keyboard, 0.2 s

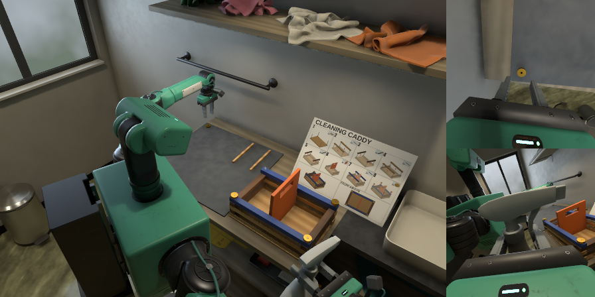R 183 686 432, -61 1 79, 78 17 60, 51. L -94 900 1493, 1 100 0, -66 1 -75, 42. Base. Camera 1000, -1 61 79, 100 2 0

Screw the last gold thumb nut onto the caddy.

R> x5 L> f2
